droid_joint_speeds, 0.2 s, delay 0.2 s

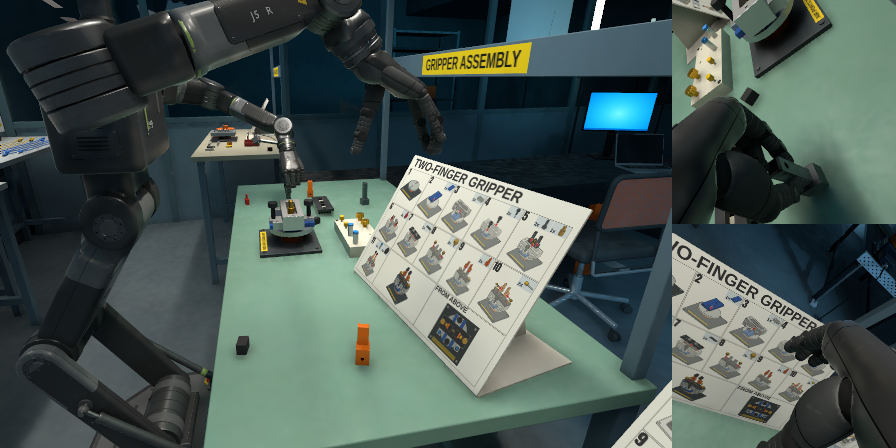R joints 97 71 -78 94 79 -74 23, 510 -419 330, 0 0 -100, 100 0 0, 96, tips 15 -12 123, 21 106 124, 4 106 125, -13 107 122, -28 104 102. L joints 77 69 -101 94 123 -51 -77, 396 306 60, 0 0 -100, -12 99 0, 2, tips 15 -34 123, 16 -59 124, 7 -44 72, -10 -40 64, -22 -39 58. Torso joints 379. Base. Camera 303 -995 429, 18 92 -35, 98 -20 0

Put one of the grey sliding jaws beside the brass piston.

[0.00, 0.00, 0.00, 0.00, 0.00, 0.00, 0.00, 0.00, 0.000, 0.000, 0.000, 0.000, 0.000, 0.000, 0.000, 0.000, 0.000, 0.000, 0.000, 0.000, 0.000, 0.000, 0.000, 0.03, 0.02, 0.01, 0.03, -0.01, -0.03, 0.04, 1.00, 0.000, -0.005, 0.000, 0.000, 0.000, 0.000, 0.000, -0.001, -0.005, 0.000, 0.000, -0.007, 0.003, -0.005, -0.008, 0.000, 0.000, 0.000, 0.00]
